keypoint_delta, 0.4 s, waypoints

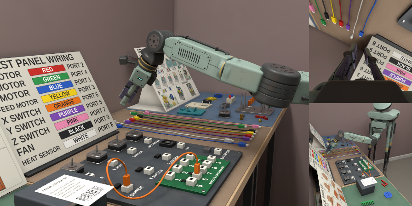R -98 235 1130, -48 79 37, -15 34 -93, 21. Base. Camera 1199, 0 22 98, 100 0 0

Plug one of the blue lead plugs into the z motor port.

R508596504471445532449442538 B500500500
